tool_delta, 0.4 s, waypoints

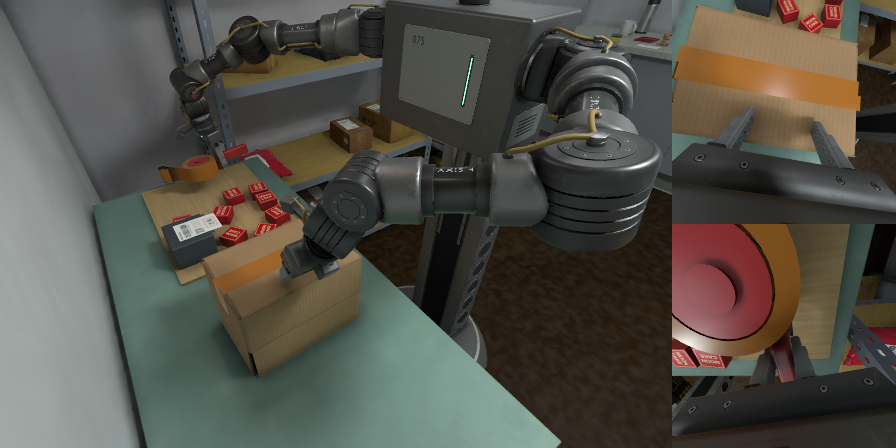R -419 608 1143, 20 98 1, -64 12 76, 22. L -66 486 486, -29 84 46, 84 0 54, 79. Base. Camera 695, -1 62 78, 100 2 0

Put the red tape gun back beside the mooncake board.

R519523553485505495533 L496502506499499500502 B500500499
